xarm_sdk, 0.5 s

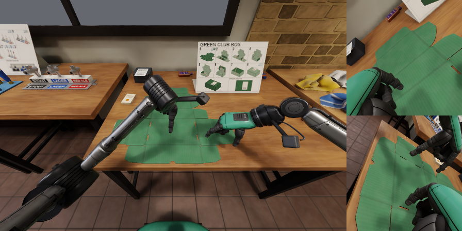R 432 -182 65, 3 11 -99, 31 94 12, 64, tips 15 -8 124, 15 97 125, 6 43 75, -10 40 67, -22 39 60. L 508 6 97, 1 0 -100, -100 5 -1, 64, tips 15 9 124, 15 -97 126, 6 -44 74, -10 -40 66, -21 -39 60. Base. Head 0 32. Camera 183 -1 438, 71 0 -70, 0 -100 0
right.set_servo_cartesian([432.4, -181.7, 64.5, 173.4, -0.4, 162.0])
right.set_gripper_position(562)
right.move_thumb(15.2, -8.4, 123.9)
right.move_index(15.2, 96.8, 125.2)
right.move_middle(6.1, 43.4, 74.7)
right.move_ring(-9.8, 39.9, 66.6)
right.move_little(-21.5, 39.4, 59.7)
left.set_servo_cartesian([508.2, 5.6, 96.9, -179.7, -0.1, -93.1])
left.set_gripper_position(570)
left.move_thumb(15.3, 9.1, 124.0)
left.move_index(14.9, -96.7, 125.6)
left.move_middle(6.1, -43.8, 74.4)
left.move_ring(-10.0, -40.3, 66.1)
left.move_little(-21.4, -39.1, 59.6)
base.move(0.0, 0.0, 0.0)
head.move(-0.1, 32.3)

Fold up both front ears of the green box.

right.set_servo_cartesian([432.7, -180.5, 44.8, 173.4, -0.3, 162.0])
right.set_gripper_position(254)
right.move_thumb(15.4, 15.2, 107.4)
right.move_index(16.4, 71.9, 107.3)
right.move_middle(6.1, 43.6, 74.6)
right.move_ring(-9.7, 39.9, 66.2)
right.move_little(-21.3, 39.5, 59.4)
left.set_servo_cartesian([483.6, 65.2, 82.8, -177.9, -0.7, -115.6])
left.set_gripper_position(278)
left.move_thumb(15.4, -13.9, 109.8)
left.move_index(16.2, -73.0, 107.7)
left.move_middle(6.1, -43.8, 74.3)
left.move_ring(-10.3, -40.6, 66.0)
left.move_little(-21.0, -39.1, 60.1)
